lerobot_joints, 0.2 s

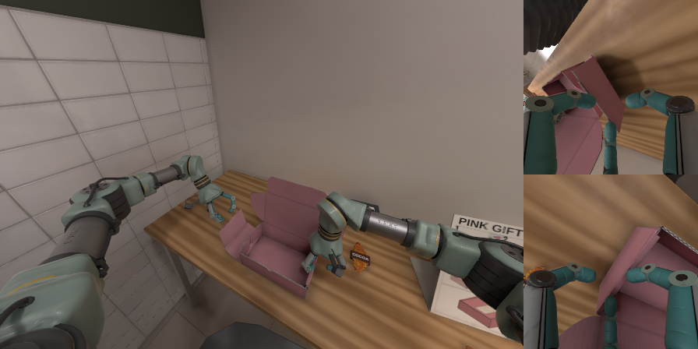R joints 81 15 -91 93 -131 104 143, 484 -10 880, 0 1 -100, 13 99 1, 46, tips 0 -31 133, 27 16 132, -27 15 133. L joints 76 58 -82 68 -94 100 59, 520 364 913, -7 -54 -84, 10 83 -54, 46, tips 0 31 133, 27 -16 132, -27 -16 133. Torso joints 368. Base. Camera 107 36 1425, 79 32 -52, 38 -93 0
{"right_j1.pos": 81.3, "right_j2.pos": 14.8, "right_j3.pos": -91.4, "right_j4.pos": 93.1, "right_j5.pos": -131.4, "right_j6.pos": 104.0, "right_j7.pos": 143.5, "right_grip.pos": 32, "right_thumb_x.pos": 0.0, "right_thumb_y.pos": -30.8, "right_thumb_z.pos": 132.9, "right_index_x.pos": 27.1, "right_index_y.pos": 16.3, "right_index_z.pos": 132.5, "right_middle_x.pos": -26.6, "right_middle_y.pos": 15.2, "right_middle_z.pos": 132.5, "left_j1.pos": 76.3, "left_j2.pos": 57.6, "left_j3.pos": -81.5, "left_j4.pos": 68.2, "left_j5.pos": -93.7, "left_j6.pos": 100.5, "left_j7.pos": 58.9, "left_grip.pos": 32, "left_thumb_x.pos": 0.0, "left_thumb_y.pos": 31.2, "left_thumb_z.pos": 132.5, "left_index_x.pos": 26.5, "left_index_y.pos": -15.7, "left_index_z.pos": 132.5, "left_middle_x.pos": -26.7, "left_middle_y.pos": -15.7, "left_middle_z.pos": 132.7, "t1.pos": 368.1, "forward.pos": 0.0, "left.pos": 0.0, "turn_left.pos": 0.0}

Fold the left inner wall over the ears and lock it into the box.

{"right_j1.pos": 80.8, "right_j2.pos": 14.3, "right_j3.pos": -92.0, "right_j4.pos": 92.2, "right_j5.pos": -131.7, "right_j6.pos": 103.8, "right_j7.pos": 143.6, "right_grip.pos": 41, "right_thumb_x.pos": 0.0, "right_thumb_y.pos": -31.0, "right_thumb_z.pos": 132.4, "right_index_x.pos": 32.7, "right_index_y.pos": 22.4, "right_index_z.pos": 136.5, "right_middle_x.pos": -35.6, "right_middle_y.pos": 18.2, "right_middle_z.pos": 136.5, "left_j1.pos": 75.9, "left_j2.pos": 57.3, "left_j3.pos": -81.7, "left_j4.pos": 67.2, "left_j5.pos": -93.8, "left_j6.pos": 100.1, "left_j7.pos": 58.0, "left_grip.pos": 32, "left_thumb_x.pos": 0.0, "left_thumb_y.pos": 31.1, "left_thumb_z.pos": 132.5, "left_index_x.pos": 26.3, "left_index_y.pos": -15.7, "left_index_z.pos": 132.8, "left_middle_x.pos": -26.0, "left_middle_y.pos": -16.0, "left_middle_z.pos": 132.8, "t1.pos": 367.9, "forward.pos": -0.1, "left.pos": 0.0, "turn_left.pos": 0.0}
